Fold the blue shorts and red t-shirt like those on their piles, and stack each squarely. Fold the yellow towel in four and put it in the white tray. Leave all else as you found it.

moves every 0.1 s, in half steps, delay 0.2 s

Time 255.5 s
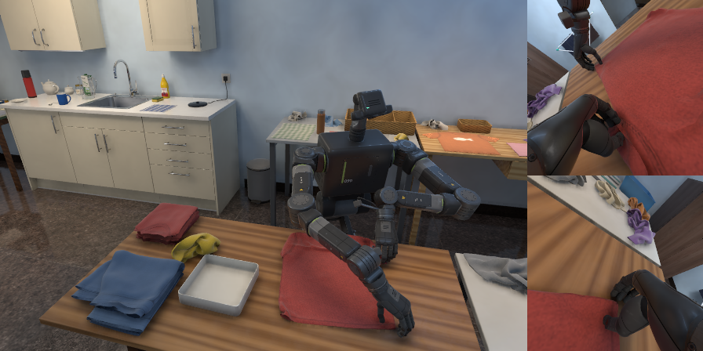C525 R591705438498600501588503453036t515521624i521571625m504572625r487573622l472576609e532653514 L604704514500600500517500599019t515468624i521436625m504433625r487438622l473436609e687665541

Lr500502500
R499504504500500500500t500502500i500500501m500499500r500498500l500497500 Lt500501500m500501500
R496506505497500497500t500503500i500499500r500494500l500493500 L499500502i500499500r500499500l500499500
R494506505496500492500t500508499i500496499m500498499r500494500 Lm500502500r500496500l500496500
R494506506t501515497i500492498m500496499r500495500l501495500 L499502502t500498500i500501500m500501500r500501500l500500501
R494506506499500497500t501515497m500496499 Lt500493498i500504499r500502500
R496506505t501516496i500493499m500495499r500498500 Lt501486496i500508498m500502499
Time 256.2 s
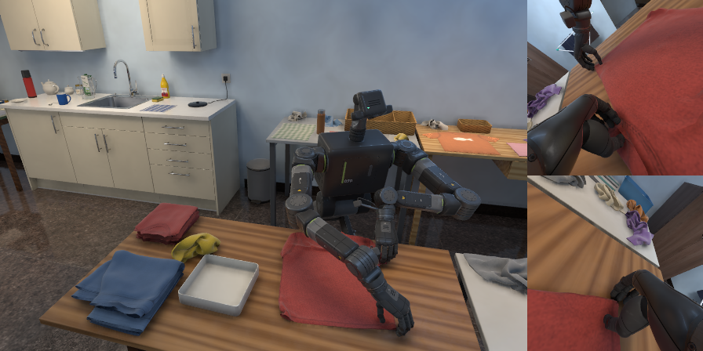C525 R590705438501600500588499453031t515524624i521569625m504570625r487568622l472569609e528654514 L603704514500600500517500599018t515469624i521436625m504435625r487438622l473436609e687665541

R496504505t501512497i500493499m500495499r500497500l500498500 Lt502481494i500510497m500504499l500502500
R496502505499500497500t501509498i500494499m500495500r500496500l500497500 Lm500504499
R494502505t501506499i500494499m500495500r500496500l500496500 Li499506498m500504499r500501500l500502499
R494500505t500505499i500495499m500496500r500496500l500496500 Lt501490496i499508498r500502500
R494500506t500505499i500495499m500496500r500496500l500496500 Lm500503500l500502500
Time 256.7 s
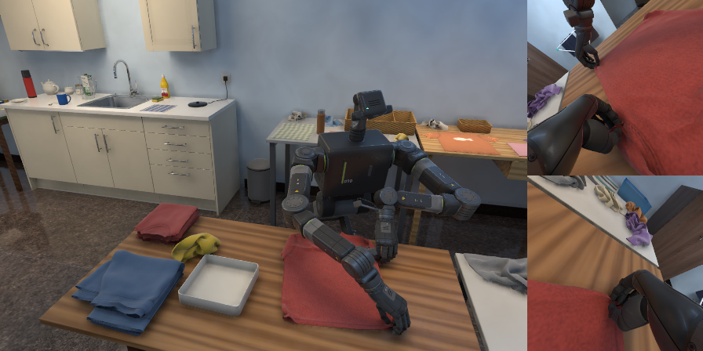C525 R590706439503600499588497453003t517543619i521559623m504563624r487563622l473566609e526655515 L604705514500600500517500599002t516457621i521442624m504439624r487440622l473439610e687666541

Rt500506498i499494498m500496499r500496500l500496500 Lr500502500
R494500505500500500500i499493498r500497500l500496500 Lt501489495i500509497m500503499r500502500l500502500
R494500505t501506498m500497500r500497500 Lm500503499
R492500504498500499500i500492498m500497500 Lt501488495
R494502505t501507498l500499500 Lr500501500
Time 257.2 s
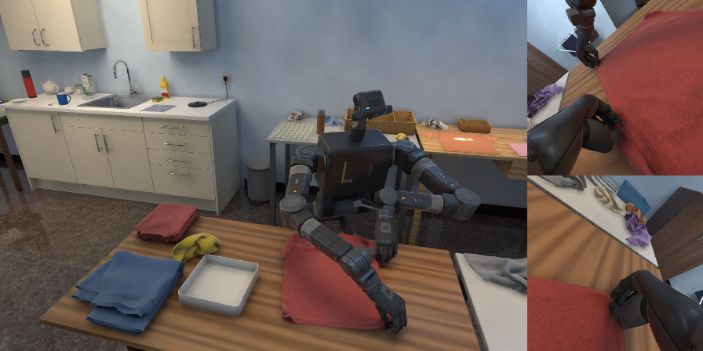C525 R589706440503600499588497453000t516545620i520558624m504559623r487558622l472559609e524655515 L604704514500600500517500599001t516457621i521442625m504441624r487443622l472442609e687666541

Rt501508497i500491498m500497499r500498500l500498500 Li499510497l500501500
Rm500497499 Lm500503499
Rt501509497i500490497m500496499r500498500l500498500 Lr500501500
Lt501487495
Rt501510496i499490497m501496499r500499500l500498500 Lm501503499l500501500
Rt500510496m501496499r500498500
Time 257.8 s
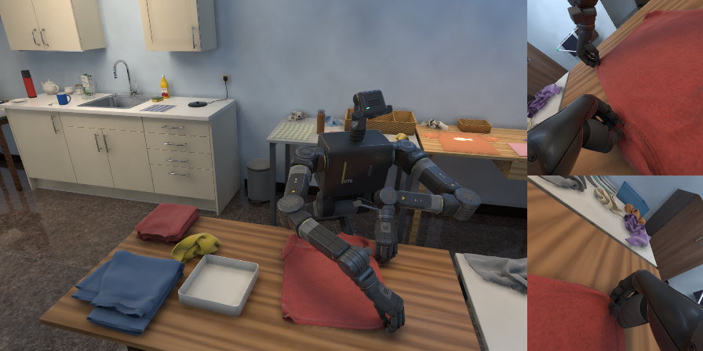C525 R588705440504600497588496453000t517545621i522558625m504557624r487554622l472556609e523656516 L603704514500600500517500599000t516457622i521442625m504441624r487445622l472443609e687666541

Rt500511496i499489497 Li499511496m500504499r500501500
Rm500496498l500499500 Lm500504499
Rt501512495i500489496m500495498r500499500l500499500
Ri499488496r500499500l500498500
R499504504
Rt501513495m500495498r500499500
R497502503500500500500 L499494502500502500500
R495498503501500498500m500495498r500499500 L499488504500506500500t502486494e505486497
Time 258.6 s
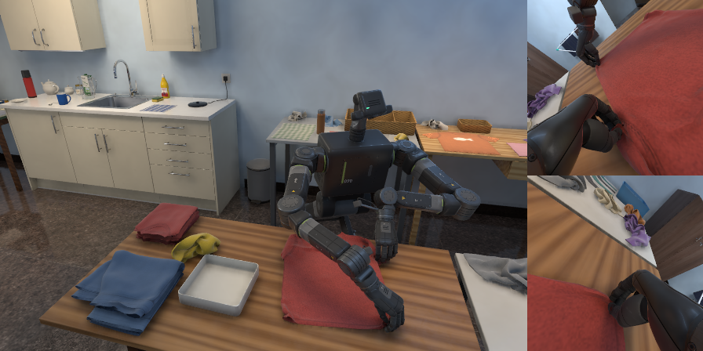C525 R588705440504600498588495453000t517544622i521556626m504555625r487551622l472553609e523656516 L603704514500600500517500599000t516457622i520442625m504442624r487446622l472444609e687666541

R491492503499500496500t501514494i499488495m501494498l500499500 L499480504500510500500
R488482505497500495500r500499500e480494504 L499472504498514499500
R488476505494500492500i500487495e473492504 L498466506500518500500
R491472503494500492500 L498464508500518500500l500501500
R491476503496502492500 L498468506500516500500
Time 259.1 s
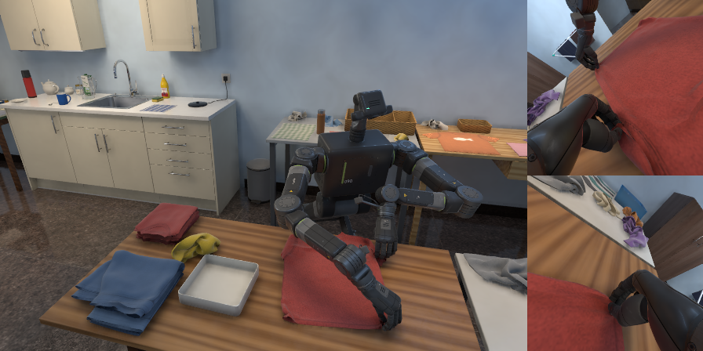C525 R586703440508600496588491454000t516544622i520557626m504555625r487550622l472552609e519655517 L603700514500600500526500596000t516457622i520442625m504442624r487446622l472444609e688661541

R493478502498500493500 L499476504500514500500
R495486503 L499484504
L499492504500504500500
L501496503
hold
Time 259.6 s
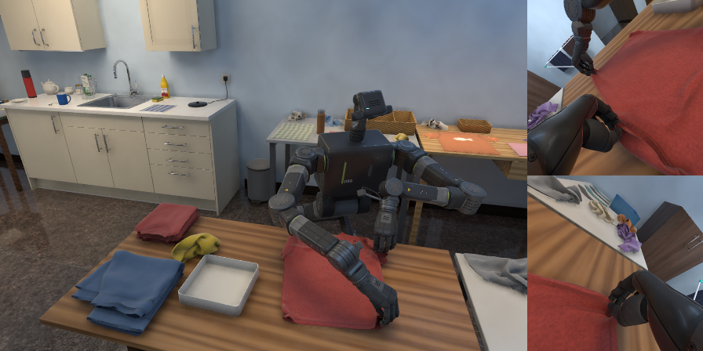C525 R585699440512599494588486454000t517544622i522556626m505555625r487550622l472552609e515655518 L602695515500600500536500593000t516457622i520442625m504442624r487446622l472445609e690658541

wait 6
R499496504499500497500 L494488505500506500500
R495494503497500497500 L486476510500514500500
R487492502495498494500 L475462513499524502500
R482488503494498492500 L469452518499532502500
R480488504495496490500 L467448519500536500500
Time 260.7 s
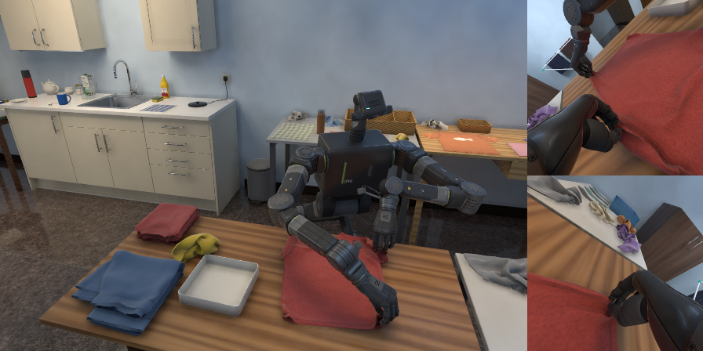C525 R584699440514599493587485454000t517544622i522556626m505554625r487550622l472552609e514655518 L601692516500600500542500591000t516457622i520442625m504442624r487446622l472445609e689656540

R480490504495496490500 L464450520500536500500
R480492504495496490500 L458462520500534500500
R478496503495496488500 L453472521500534500500i500512496e473482485
R478498503495496488500 L449486522500532500500e467488485
R475498505495498488500 L443492522499532502500
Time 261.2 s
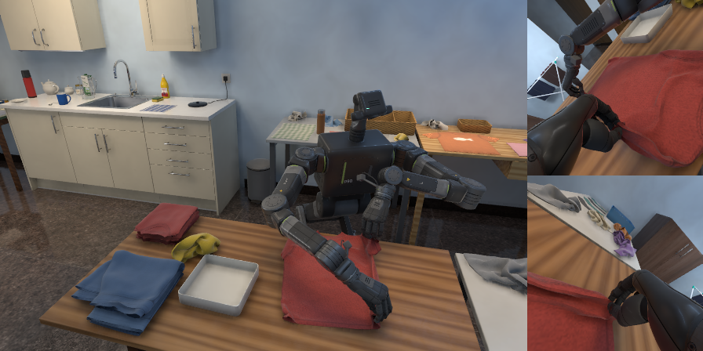C525 R579697440522597489587475458000t517544622i522556626m505554625r487550622l472552609e508658521 L591681520500600500567500575000t516457622i520442625m504442624r487446622l472445609e684651536

R475500505495498490500 L440498523499532502500m500504499r500501500
R477500505495496490500 L442500524500530500500
R482500505497496491500 L453498521500524500500
R486498504498498493500 L468498515502518501500
L483498507499510502500
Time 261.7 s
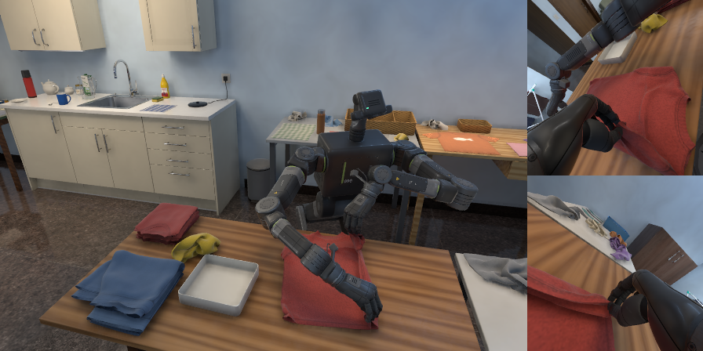C525 R573697441532594486585465462000t517544622i522556626m505554625r487550622l472552609e504662525 L577680526501600500584499554000t517457622i521442625m504443624r487447622l472445609e673650533

R501498503498500499500 L494498505499504502500
R501498503
hold
hold
hold
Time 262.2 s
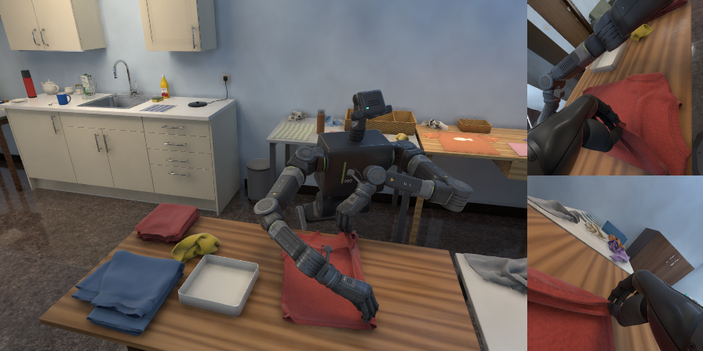C525 R572697441534593485585462462000t517544622i522556626m505554625r487550622l472552609e503663525 L573680527500600500588500548000t517457622i521442625m504443624r487447622l472445609e671650532

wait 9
R499498504499500497500 L494504505500502500500
R494500505499498497500 L486510506500506500500
R486502504497496495500 L477516507500510500500
R482504503496496492500 L468520507500512500500
R482506505497496491500 L466526508500512500500
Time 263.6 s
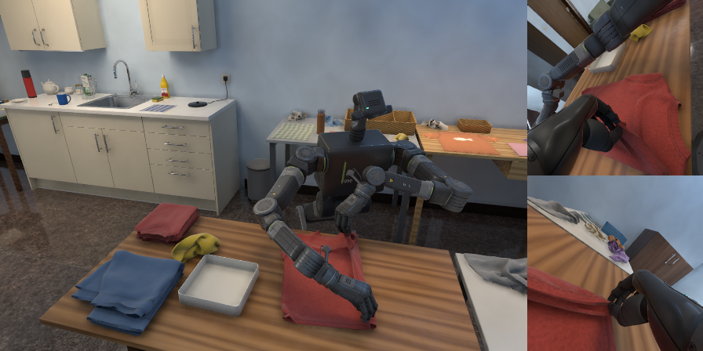C525 R571697441536592485584461463000t517544622i522556626m505554625r487550622l472552609e503664526 L571682527500600500589500546000t517457622i521442625m504443624r487447622l472445609e669651532

R482506505495494490500 L465528510500512500500
R484504505495494490500 L468528509500512500500
R484508505497494491500 L470530507501512498500
R486506504498496493500 L475534507501510496500
R488508505498496493500 L479536508502510494500e471506497
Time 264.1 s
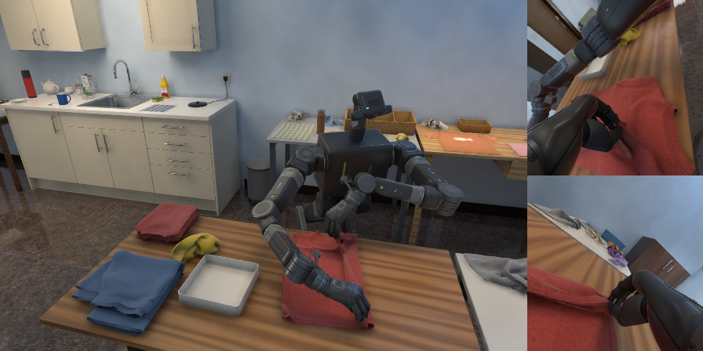C525 R567699442544588483582453469000t517544622i522556626m505554625r487550622l472552609e502668528 L563689529501600501593499537000t517457622i521442625m504443624r487447622l472445609e662656531

R488508505496496492500 L481538509502508492500e474492496
R488510505496494492500 L481538507502508492500e475482494
R489506503498496493500 L484530505502506494500e478488497
R492504504499496496500 L488522505501506496500e482498498
L495510503
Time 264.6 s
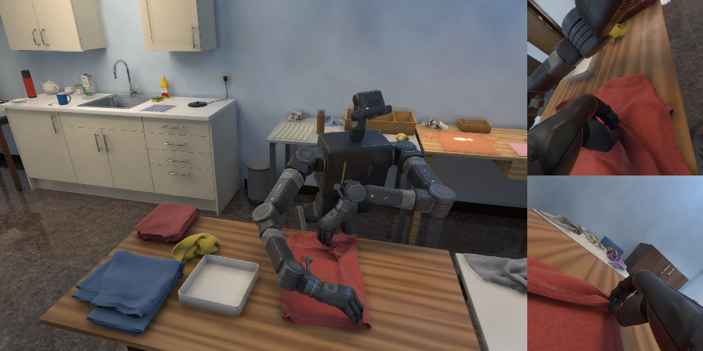C525 R563702442550585483580447473000t517544622i522556626m505554625r487550622l472552609e502671529 L557698530507600503595493529000t517457622i521442625m504443624r487447622l472445609e655654531

hold
hold
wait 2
Lt500485494
hold
R499494502501500504500t500512495i498489496m500496498r500501500l500501500 L501496503t500488495i500511496m500502499r500499500
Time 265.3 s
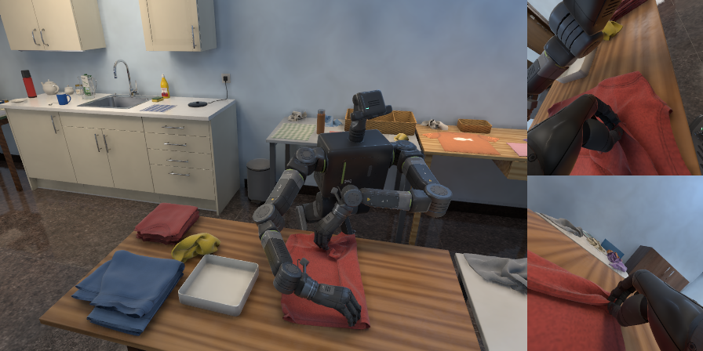C525 R562702442552584483580446474000t517544622i522556626m505554625r487550622l472552609e503671529 L556701530508600503596491527000t517457622i521442625m504443624r487447622l472445609e654655530

R497490501504500514500t499503499i499496498m500501499r500505500l500505500 Lt499498499i500504498m500499500r500495500l500496500
R496486501507500523500t498492501i499502499m499506500r500510500l500508500 L501494503t498509501i500498499m500495500r500491500l500492500
R496486501508500528500t498483502i500510500m500513500r500513500l500515500 L501494503t498518502i500490500m500489501r500487500l500487500
R496488501505500523500t499479502i500513500m500515501r500509499l500513500 L501494503t498522502i500486500m500486500
R497492501503502511500t499486501i500510500m500509500r500509500l500510500 Lt499515501i500489500m500491500r500491500l500490500
Rt500495500i500504500m500503500r500507500l501505500 Lt500506500i500495500m500496500
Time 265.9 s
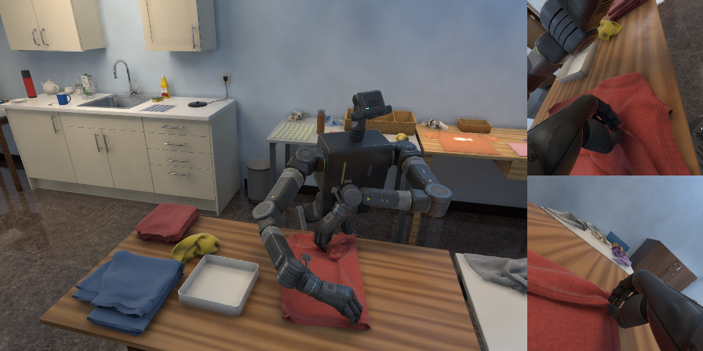C525 R561701442538592488587460472014t515534624i521562625m504563625r487561622l472563609e502665526 L556700530508600503596491527017t515468624i521437625m504436625r487436622l472435609e654654530

hold
R501496503r500502500 Lt500499500i500501500
Li500501500r500499500
hold
R503496503
Re501494496
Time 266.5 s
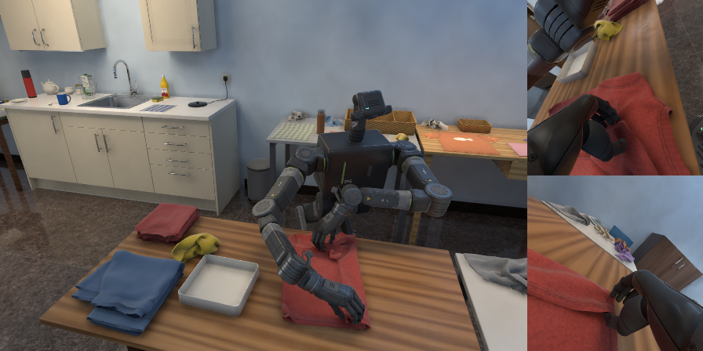C525 R560701442536593488588462471029t515525624i521569625m504569625r487569622l473570609e502665527 L556700530508600503596491527033t515477624i521430625m504429625r487429622l472428609e654654530

R503496503 L503496503
hold
hold
hold
R499488504504500508500t500499500i500501500m500501500r500501500l500502500 L504486501499500504500t500501500i500499500m500499500r500499500l500499500
R496476507506502514500t500497500i500503500m500504500r500504500l500504500 L506474500498500508500t500503500i500497500m500498500r500497500l500497500
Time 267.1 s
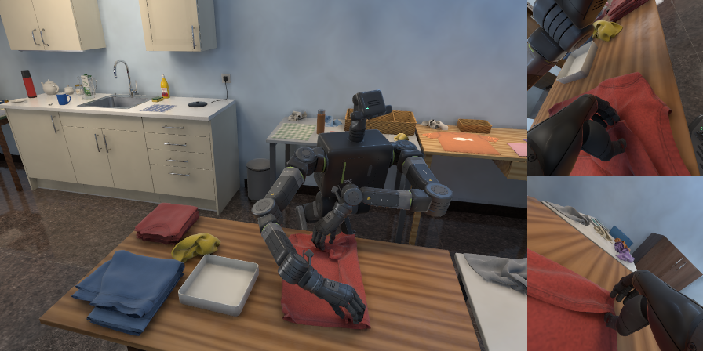C525 R561700442536593488588462471029t515525624i521569625m504569625r487569622l473570609e502664526 L556700531508600503596491527033t515477624i521430625m504429625r487429622l472428609e654654530

R491460514507504523500t500496500i500504500 L518460495496498511500
R486454525508506528500l500503500 L530454491496494513500
R480454538507504523500i500502500m500502500r500502500 L551456478497484510500
R475462551506502514500t500498500i500502500l500502500 L567464467499474504500
R471468558505500510500i500501500 L579470456500468500500
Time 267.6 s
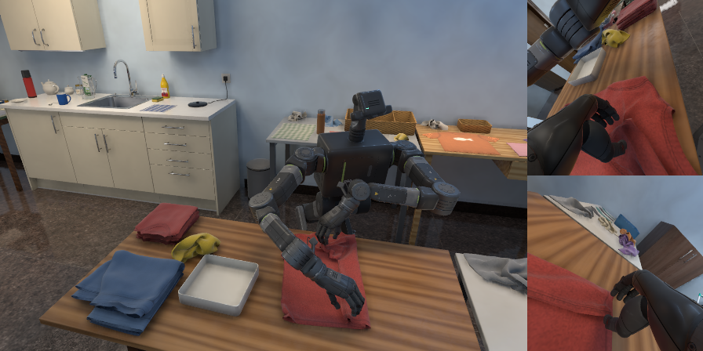C525 R557692447519598493592480466037t515521624i521573625m504573625r487573622l473575609e497656527 L562691528500600500595500532038t515480624i521427625m504427625r487426622l472425609e663652531

R472468562503500509500t500498500i500501500m500501500r500501500l500502500e449476536 L584472453501466498500
R473466565503500509500i500501500r500501500e450472539 L588472453501466498500
R473466567503502509500m500502500r500502500l500502500 L590470453500466500500
R473468567505500510500t500499500i500501500 L588472454500466500500
R471470566505500510500t500498500i500502500r500502500 L588472453500466500500
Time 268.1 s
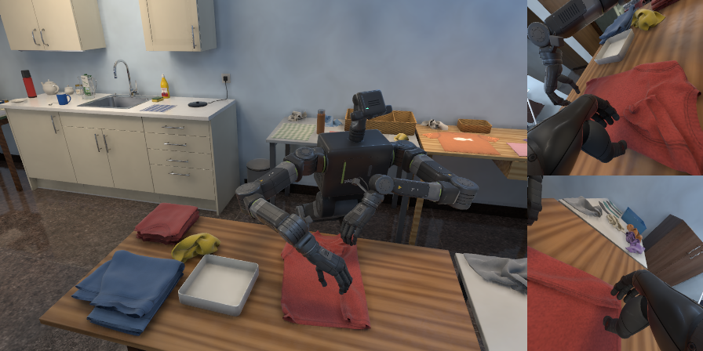C525 R549685462510599496593489465040t515519624i521574625m504574625r487575622l473577609e484650537 L582684516499600500582500557038t515480624i521427625m504427625r487426622l472425609e681649535

R471468564505500510500i500501500m500501500r500501500 L588472453501466498500e555476524
R472470562503502509500i500501500r500501500l500501500 L585472456501468498500
R477474552503500509500 L573476462499472497500
R483480539 L553482473498480499500
R493488523503500503500 L530490486
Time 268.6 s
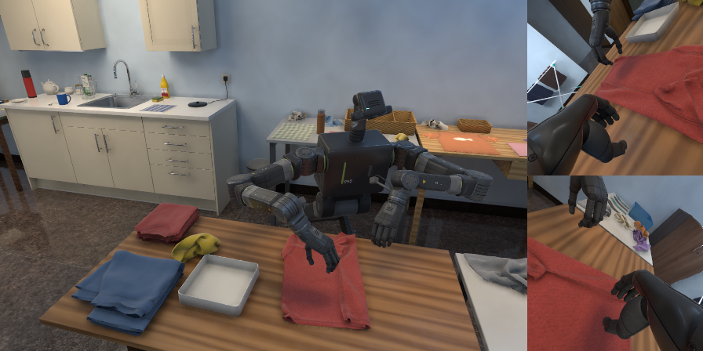C525 R542678477502600499593498464044t515518624i521576625m504576625r487577622l473579609e475646546 L603678504500600501563500578038t515480624i521427625m504427625r487426622l472425609e695644541

L512496495500496500500
hold
L499498502
hold
hold
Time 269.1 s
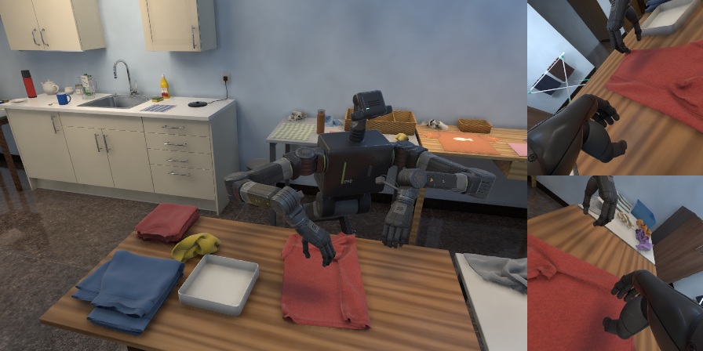C525 R541677480500600500593500464044t515517624i521576625m504576625r487577622l473579609e474645548 L607677502500600500559500581038t515480624i521427625m504427625r487426622l472425609e697644542

hold
B500500494
B501500484
B503500472
B504500461
B504500450
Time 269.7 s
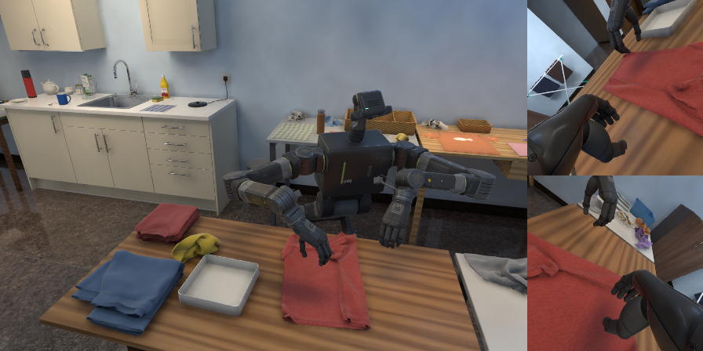C525 R535677482500600500592500460044t515517624i521576625m504576625r487577622l473579609e472645552 L602677502500600500562500578038t515480624i521427625m504427625r487426622l472425609e693644538

B505500441
B506500433
B506500426
B506500423
B507500421
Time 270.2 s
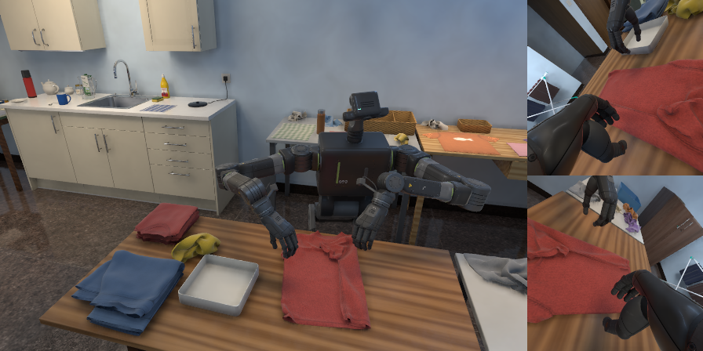C525 R507677496500600500581500441044t515517624i521576625m504576625r487577622l473579609e461645579 L576677500500600500578500563038t515480624i521427625m504427625r487426622l472425609e674644515

B507500420
B507500419
B506500422
B506500428
B506500434
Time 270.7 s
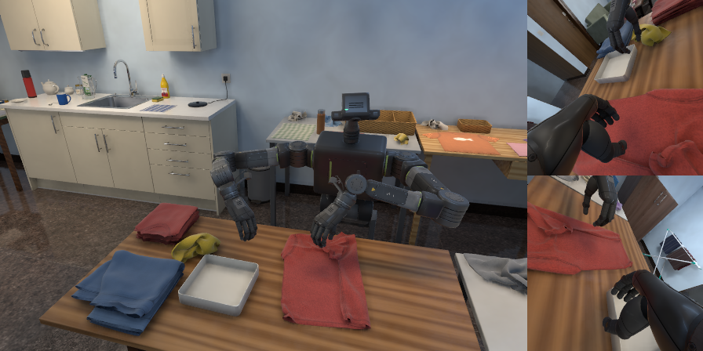C525 R476677522500600500560500420044t515517624i521576625m504576625r487577622l473579609e456645615 L544677507500600500593500538038t515480624i521427625m504427625r487426622l472425609e641644493

B505500442
B504500452
B503500461
B502500472
B501500485
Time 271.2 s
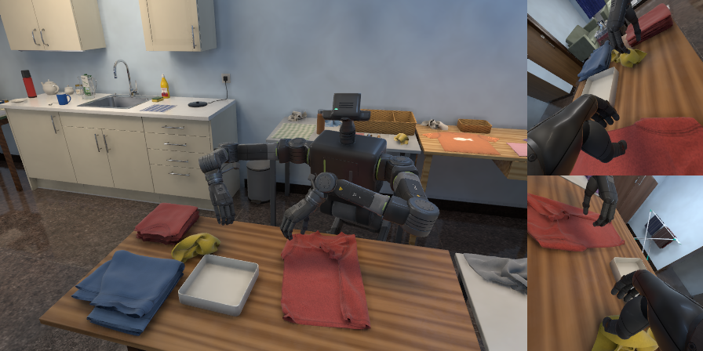C525 R460677546501600500543500410044t515517624i521576625m504576625r487577622l473579609e458645641 L523677517500600500598500518038t515480624i521427625m504427625r487426622l472425609e616644484

hold
hold
hold
hold
hold
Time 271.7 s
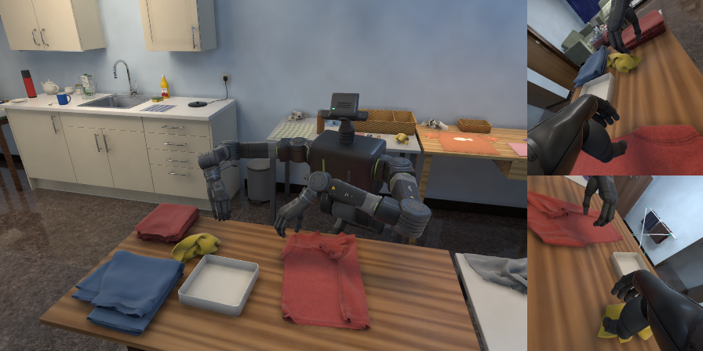C525 R458677549500600500541500409044t515517624i521576625m504576625r487577622l473579609e459645644 L521677518500600500599500516038t515480624i521427625m504427625r487426622l472425609e613644483

R520500498500494500500 L502502482
R542506494500486500500 L500506460500498500500
R568510490500476500500 L496510432500496500500
R584514487500470500500t500501500i500499500r500499500l500499500 L496514415500494500500t500499500
R593516485500466500500 L492516405
R595516486500464500500 L493518403499496502500
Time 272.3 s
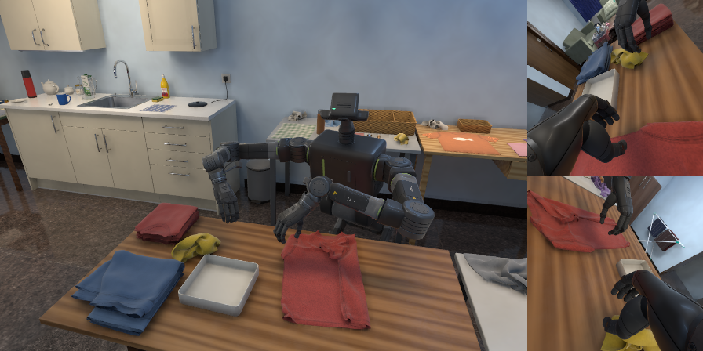C525 R469679547500600500553500415044t515518624i521576625m504576625r487577622l473579609e459647641 L520679507501600500598499518038t515480624i521427625m504427625r487426622l472425609e616646483

R595516486500464500500 L493516403499494502500
R595516486500466500500e497508455 L495518404i500499500r500501500e506504500
R593516485500466500500m500499500 L494516406500494500500i500501500
R593516485500466500500m500501500l500499500 L492516405497494501500i500501500
R595518486500466500500t500504500i500497500m500499500 L492516407497494501500
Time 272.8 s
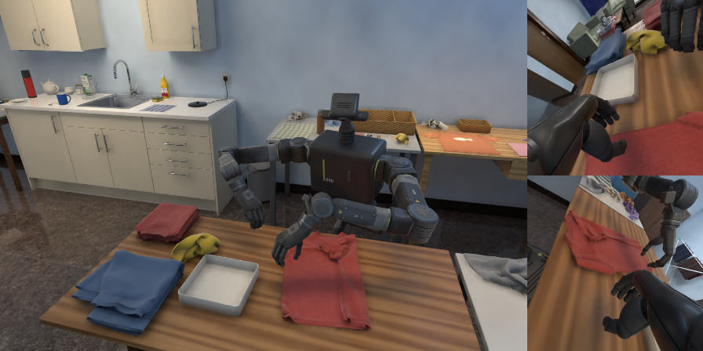C525 R492684543500600500576500435042t515518624i521575625m504576625r487576622l473578609e458650631 L517684482500600501598499522037t515479624i521426625m504427625r487427622l472425609e619648482

R595516486500466500500t500501500i500499500m500499500r500499500 L492516405i500499500
R592516487500466500500t500503500i500498500 L494516406500494500500i500500501
R590516487500466500500t500499500i500501500e512512430 L494516408
R574512490498472499500 L494512425499496502500i500501500
R555508492498480499500 L496508446497496501500
